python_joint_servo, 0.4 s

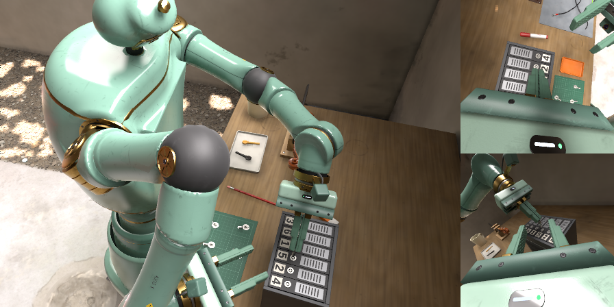R joints 140 17 129 133 39 144 135, 408 -348 250, 78 61 -12, 59 -79 -14, 45. L joints 90 -21 -66 50 -119 83 -57, 486 -274 216, -8 -63 -77, -99 12 0, 1. Torso joints 276. Camera 421 -656 882, -12 67 -73, 98 17 0
right.servo_j([2.446, 0.293, 2.254, 2.321, 0.689, 2.516, 2.361])
right.gripper.move(0.045)
left.servo_j([1.568, -0.369, -1.146, 0.872, -2.084, 1.453, -0.987])
left.gripper.move(0.001)
torso.move(0.276)

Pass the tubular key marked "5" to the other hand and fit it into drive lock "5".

right.servo_j([2.447, 0.292, 2.254, 2.324, 0.690, 2.515, 2.360])
left.servo_j([1.558, -0.365, -1.151, 0.876, -2.087, 1.445, -0.988])
left.gripper.move(0.000)
